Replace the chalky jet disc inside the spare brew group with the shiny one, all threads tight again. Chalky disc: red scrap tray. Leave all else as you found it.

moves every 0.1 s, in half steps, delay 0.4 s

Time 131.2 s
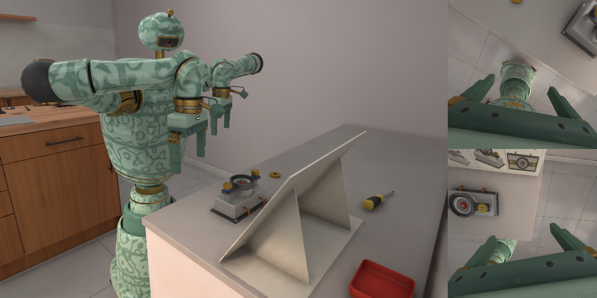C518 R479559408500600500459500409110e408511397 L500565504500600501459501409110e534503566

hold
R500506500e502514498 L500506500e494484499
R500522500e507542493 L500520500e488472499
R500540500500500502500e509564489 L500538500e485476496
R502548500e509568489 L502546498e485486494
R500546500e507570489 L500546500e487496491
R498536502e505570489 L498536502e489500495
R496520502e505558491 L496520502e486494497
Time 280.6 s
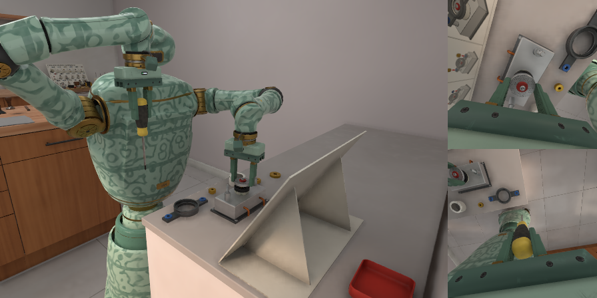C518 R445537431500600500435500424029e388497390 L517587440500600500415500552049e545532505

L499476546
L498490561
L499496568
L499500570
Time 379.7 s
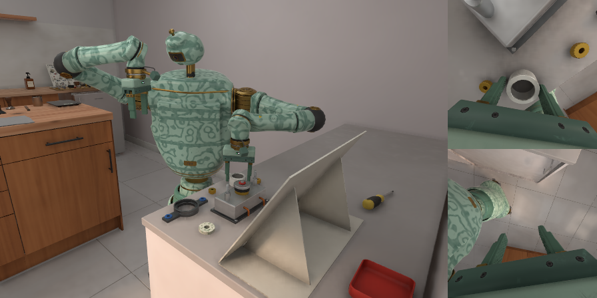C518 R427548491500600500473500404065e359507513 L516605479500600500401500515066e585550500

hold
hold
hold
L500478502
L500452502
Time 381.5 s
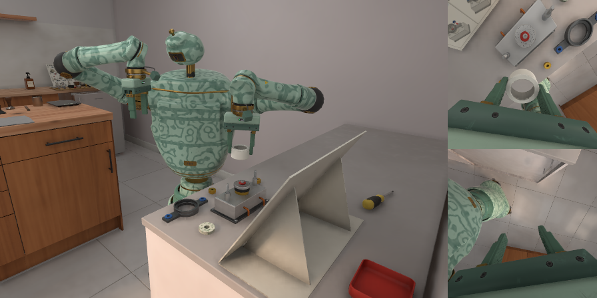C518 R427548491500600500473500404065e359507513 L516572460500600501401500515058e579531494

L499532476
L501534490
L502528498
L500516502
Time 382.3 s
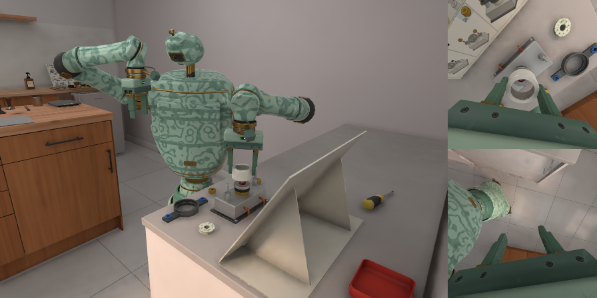C518 R427548491500600500473500404065e359507513 L516581440501600500401501515058e569539486

L500500500
L502504500500500502500
L504508500
L504508500
L500508500
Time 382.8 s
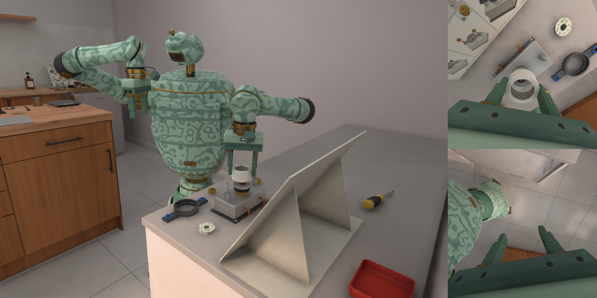C518 R427548491500600500473500404065e359507513 L516581440500600500401500515058e569539486

L498510502
L500510502
L502510500
L500510500
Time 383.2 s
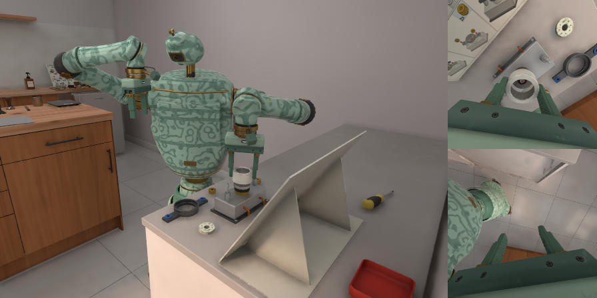C518 R427548491500600500473500404065e359507513 L516583439500600500401500515058e570541486

L498510502
L500510502
L500510502
L500510502
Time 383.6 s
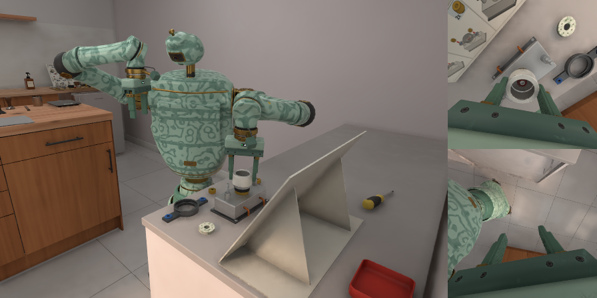C518 R427548491500600500473500404065e359507513 L517585439500600500401500515058e570542486

L500510500
L500510500
L500510502
L500510502
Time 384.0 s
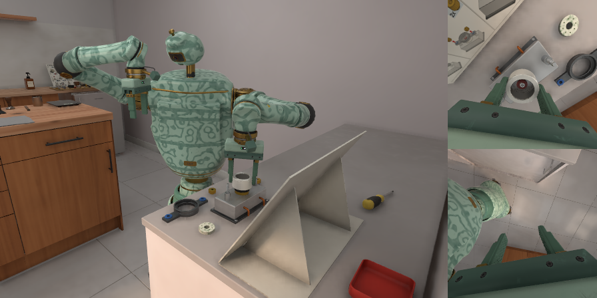C518 R427548491500600500473500404065e359507513 L516588440500600500401500515058e570543486

L500510502
L500508500
L500508500
L498506502
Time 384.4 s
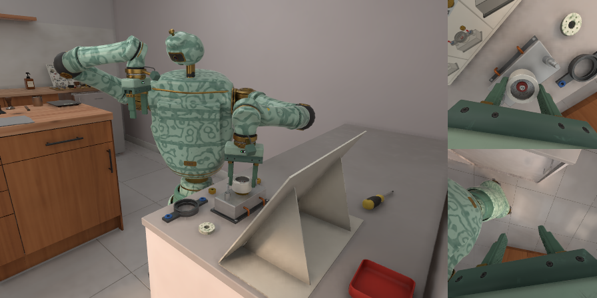C518 R427548491500600500473500404065e359507513 L516590440500600500401500515058e570545486

hold
hold
L500502500
hold
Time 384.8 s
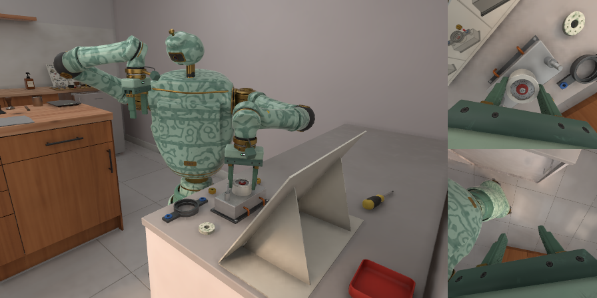C518 R427548491500600500473500404065e359507513 L516592439500600500401500515058e570546486

L500502500500500500515
hold
hold
hold
L500484502
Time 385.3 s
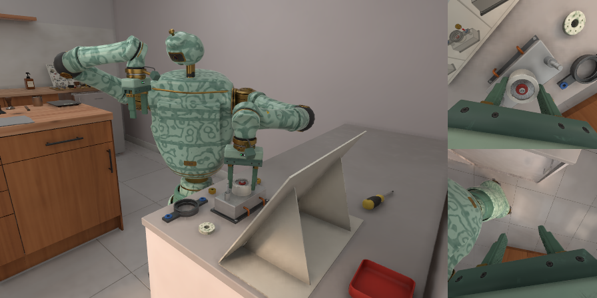C518 R427548492500600500473500404065e359507513 L516592440500600500401500515063e570546486

L500462502
L496436500500502500500
L488420499500504500500
L463430496500514500524
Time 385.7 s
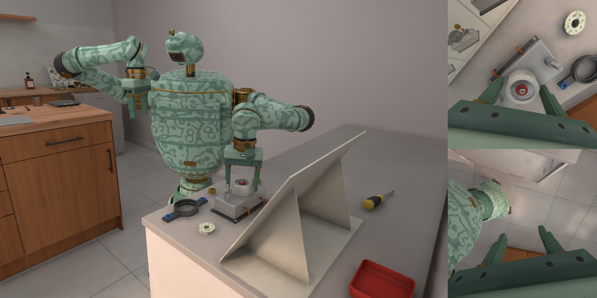C518 R427548491500600500473500404065e359507513 L516593440500600500401500515073e570547486

L428458489500530500500e438484466
L402486484500540500500e417504458
L392498483500544500500e405508460
L390500484498544500500
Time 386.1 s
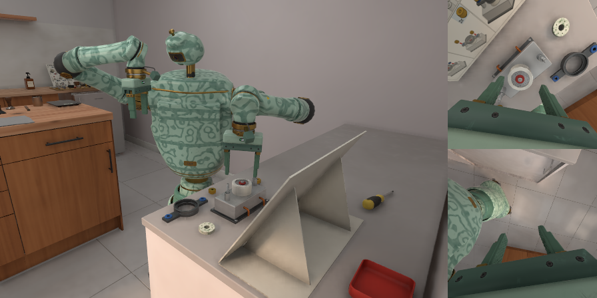C518 R427548491500600500473500404065e359507513 L514579439500600500402500517073e569539485

L390502484498544500500
L404516486498538500500
L428542489500530502500
L457566492498518502500
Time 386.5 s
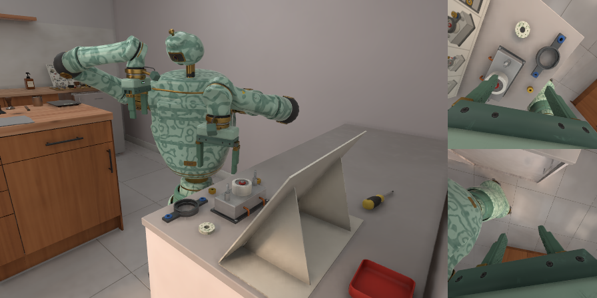C518 R427548491500600500473500404065e359507513 L494576436500600501411500545097e553538478

L484580498
L498576500e500560504
L502554500
L500530500500500500500
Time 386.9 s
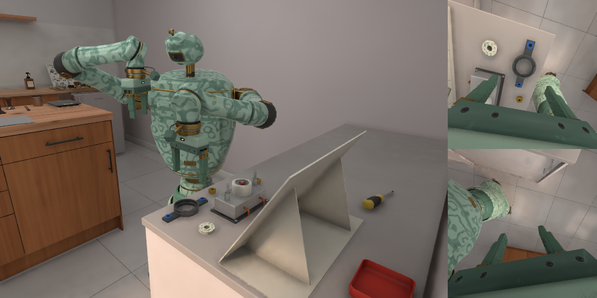C518 R427548491500600500473500404065e359507513 L476581433500600501425499566097e534541473

L500512502
hold
hold
hold
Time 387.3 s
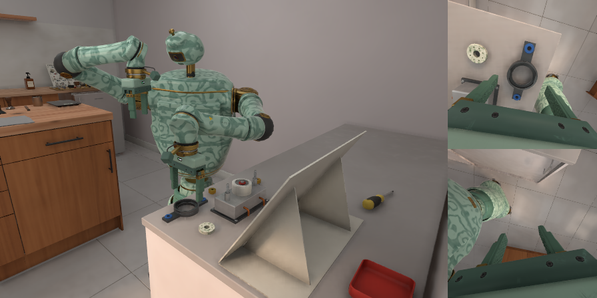C518 R427548491500600500473500404065e359507513 L475595432500600500426500567097e532552474

hold
L500516500
L500534498
L500542498
L500540498
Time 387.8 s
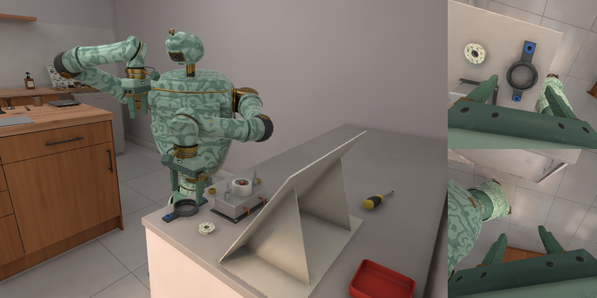C518 R427548491500600500473500404065e359507513 L475596432500600500426500567097e532553474

L498532500
L500522502
L500512502
hold
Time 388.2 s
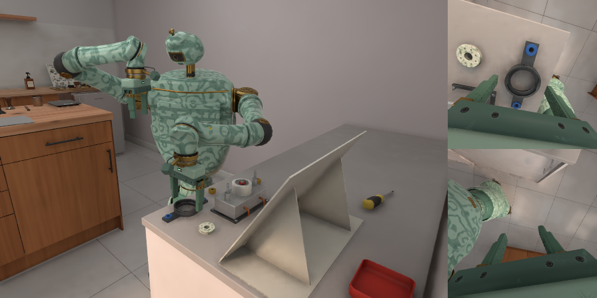C518 R427548491500600500473500404065e359507513 L475603432500600501426499567097e532557475

hold
L500498500498500500493
hold
L500498502500500500493
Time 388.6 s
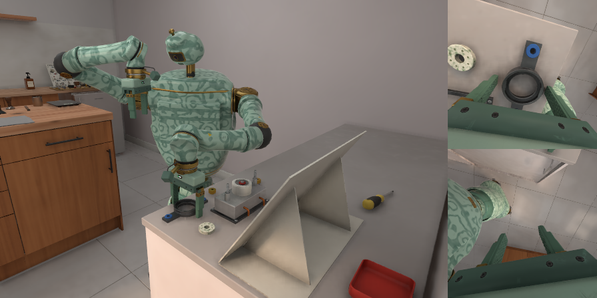C518 R427548491500600500473500404065e359507513 L475607432500600500426500567097e531560475

hold
L500498500500500500493
hold
L500498500500500500493
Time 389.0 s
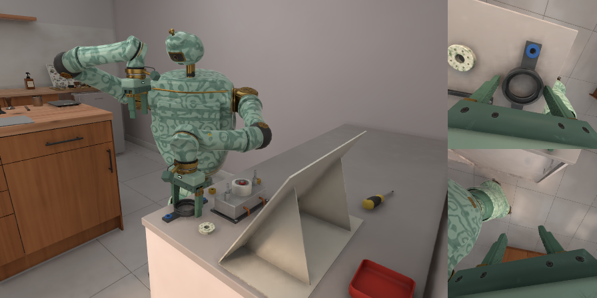C518 R427548491500600500473500404065e359507513 L475607432500600500426500567085e532560475

hold
L500498502500500500493
hold
hold
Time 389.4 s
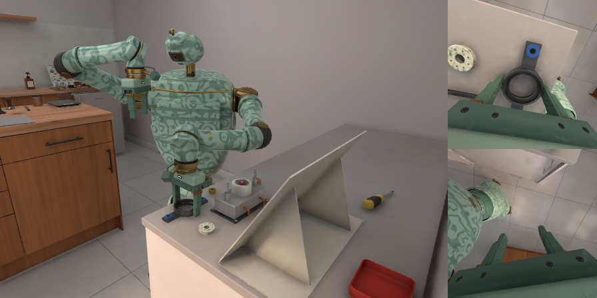C518 R427548491500600500473500404065e359507513 L475607432500600500426500567075e531560475

hold
L500490502
L500480502
L500466500
L500454500
L500440502
L500432502
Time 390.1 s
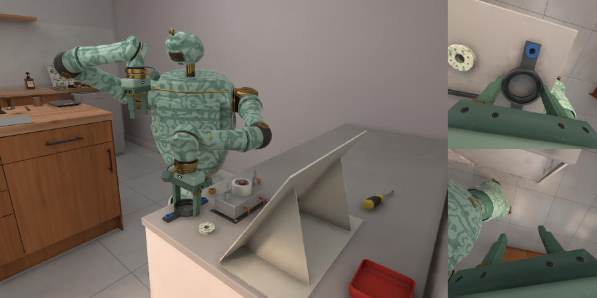C518 R427548491500600500473500404065e359507513 L475607432500600500426500567076e532560475

L500426502
L500426502
L504428502
L508436503
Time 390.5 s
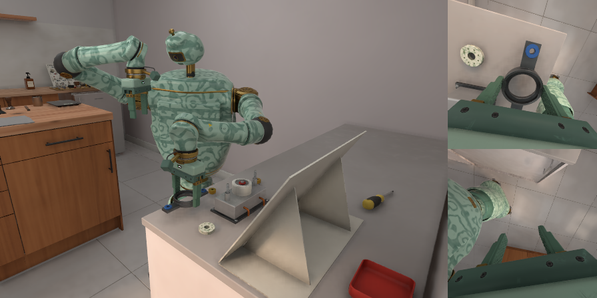C518 R427548491500600500473500404065e359507513 L475598432500600500426500567076e532554474

L523450508
L540464514
L556480518500502500500e555498506
L565492521
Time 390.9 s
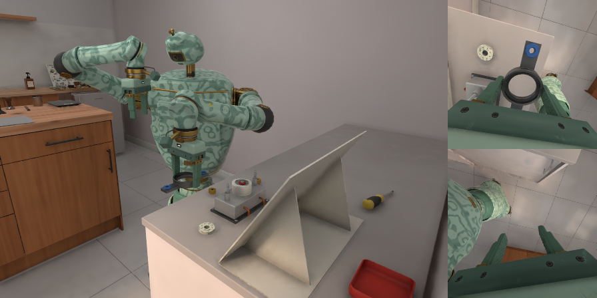C518 R427548491500600500473500404065e359507513 L475582432500600500426500567076e532543473

L571498523
L571498523
L573498524
L571500525
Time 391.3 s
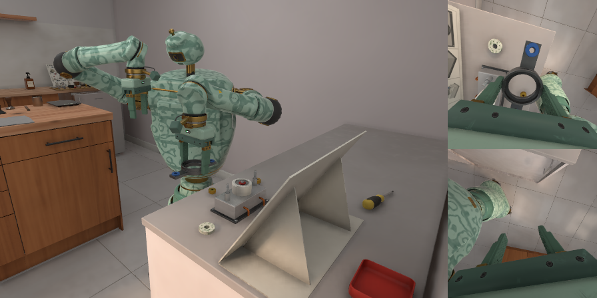C518 R427548491500600500473500404065e359507513 L482574434500600499426500568076e539539474

L569502523
L562504520
L546510515
L529518511
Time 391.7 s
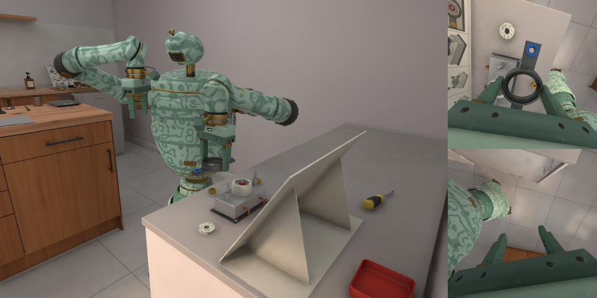C518 R427548491500600500473500404065e359507513 L497574439500600500427500568076e554539478

L515520504
L504516502
L500508502
hold
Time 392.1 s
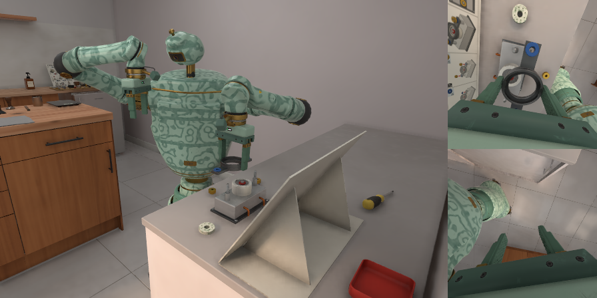C518 R427548491500600500473500404065e359507513 L510576443500600500427500568076e566540484

hold
hold
hold
L506500497e500510500
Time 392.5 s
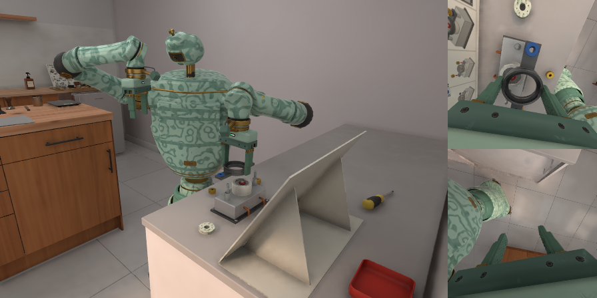C518 R427548491500600500473500404065e359507513 L512579444500600500427500568076e568543485

L511502491
L517504486
L520504484
L517502486
L511502489
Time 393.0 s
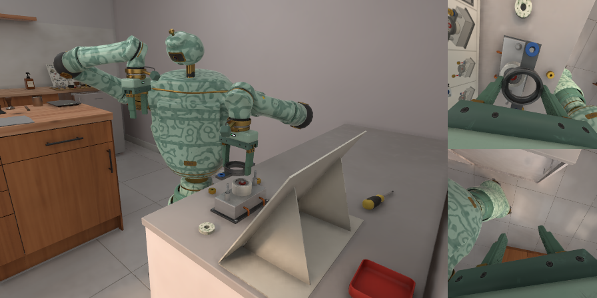C518 R427548491500600500473500404065e359507513 L512579443500600500427500568076e568543485

L506500495
hold
hold
hold
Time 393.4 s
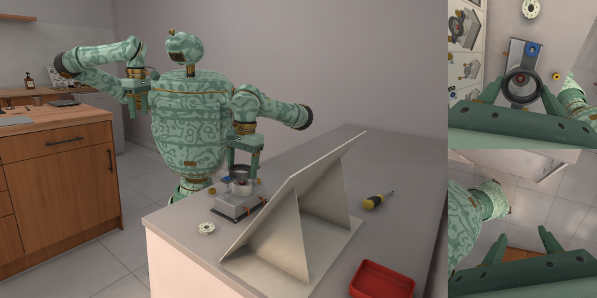C518 R427548491500600500473500404065e359507513 L516580440500600500427500568076e568545485

L500498500
hold
L500502502
L500508502
L500510502
L500510502
L500508500
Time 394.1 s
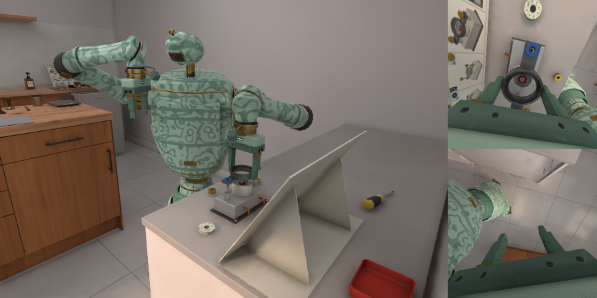C518 R427548491500600500473500404065e359507513 L516581439500600500427500568076e568545485

L500508500
L500510502
L500510502
L500508500
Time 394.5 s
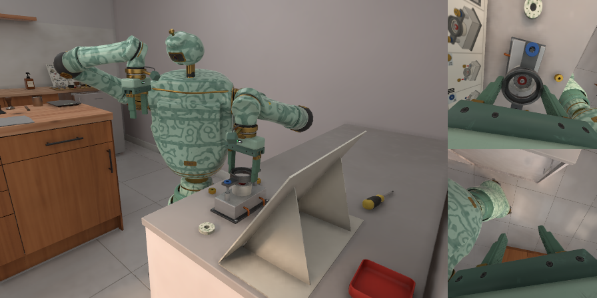C518 R427548491500600500473500404065e359507513 L516583439500600500427500568076e568547485

L500508500
L500510502
L500510502
L500510502
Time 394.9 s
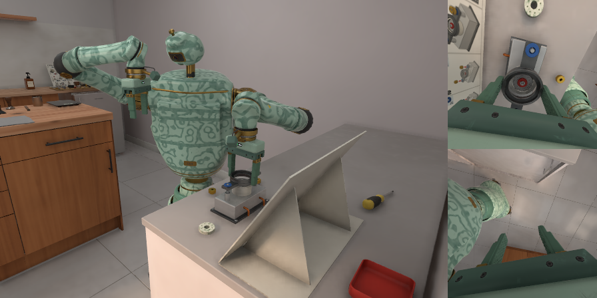C518 R427548491500600500473500404065e359507513 L516585439500600500427500568076e569548485

L500508500
hold
hold
hold
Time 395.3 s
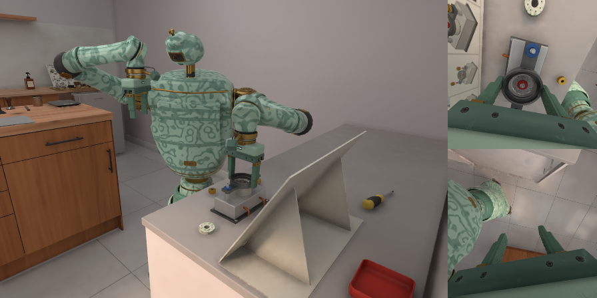C518 R427548491500600500473500404065e359507513 L517588439500600500427500568076e569550486

L500500502498500500513
hold
hold
hold
hold
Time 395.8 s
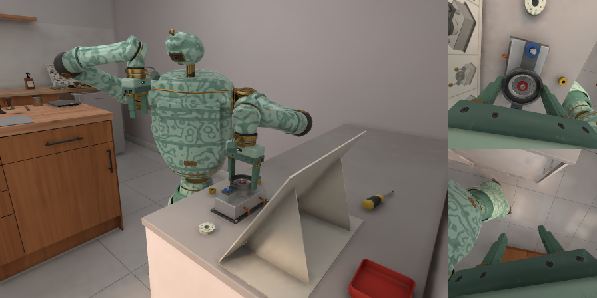C518 R427548491500600500473500404065e359507513 L516589439500600500427500568076e569551486

L500500500
L500486500
L500464502
L493444509500492500500
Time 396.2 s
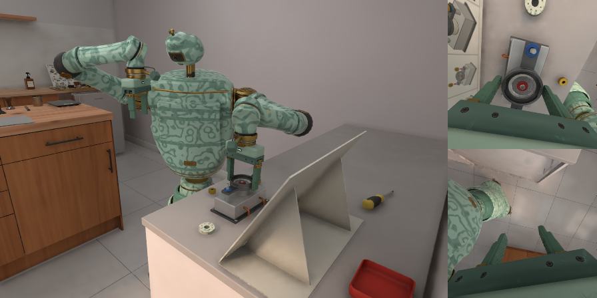C518 R427548491500600500473500404065e359507513 L516589439500600500427500568089e569551486

L480434518502478500500
L460446536502456500493
L438470557500428500500e487454493
L425492570500412500493e481462492
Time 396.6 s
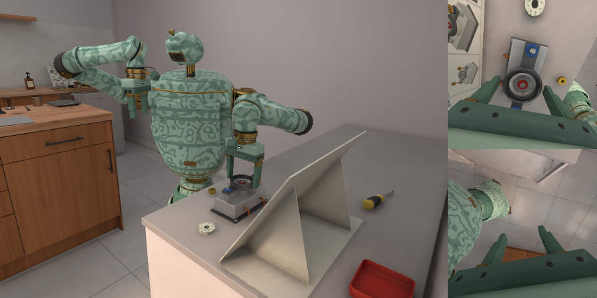C518 R427548491500600500473500404065e359507513 L517586439500600499427500568089e569549486

L421502575502408500500e473460489
L434520563502422500493
L454548543502446502500
L474570523500468502493
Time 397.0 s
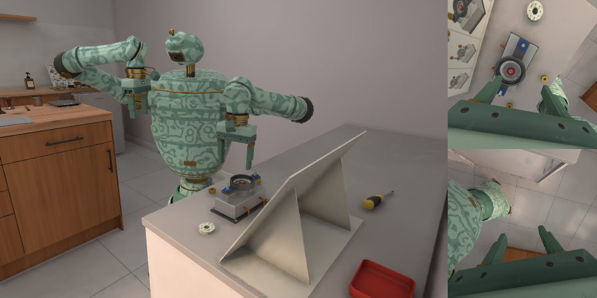C518 R427548491500600500473500404065e359507513 L509576446500600499409500542082e567538484

L489582509
L496572504500498502493
L500552502
L500528500500500500493
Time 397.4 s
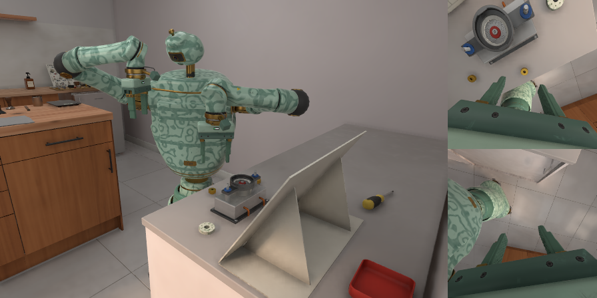C518 R427548492500600500473500404065e359507513 L495580459501600500401501487068e562533482

L500510500
L500502502500500500495
hold
hold
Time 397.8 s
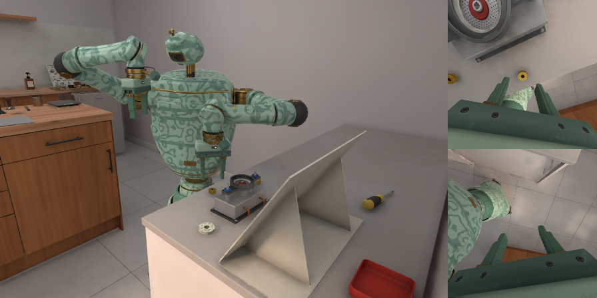C518 R427548491500600500473500404065e359507513 L494595460500600500402500481054e562542481

hold
L500512500
L500526500
L500534500e500532502
